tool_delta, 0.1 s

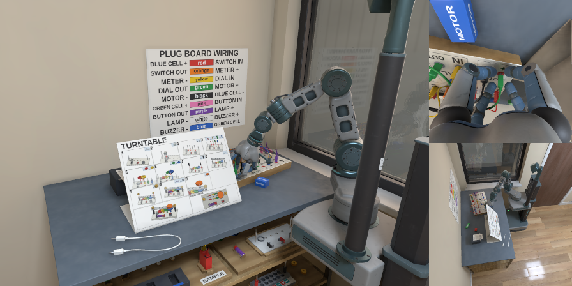R 108 548 1208, -35 91 21, -93 -31 -20, 31, tips 0 -24 158, 24 0 158, 0 26 157, -26 0 158. Base. Camera 610, 1 33 94, 100 -2 0

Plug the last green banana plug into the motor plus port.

R499502498504504507499t500499500i501500500m500499500r498500500 B500500500
